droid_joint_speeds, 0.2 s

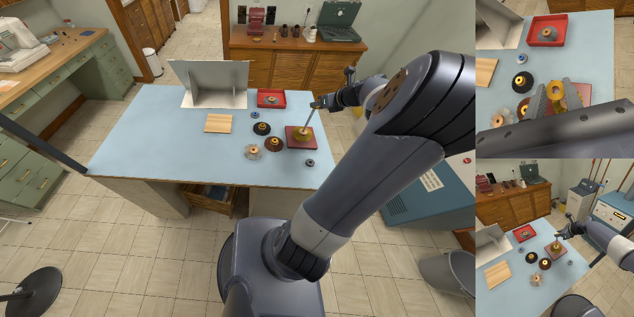R joints 27 27 84 47 47 105, 599 -137 1065, 65 28 -71, 38 -92 -1, 29. Torso joints 478. Base. Head 4 56. Camera 12 158 1492, 56 4 -83, 7 -100 0

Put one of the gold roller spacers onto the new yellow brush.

[0.00, 0.02, 0.04, 0.04, -0.04, -0.06, 0.83, 0.000, 0.000, 0.000, 0.00, 0.00, 0.00]
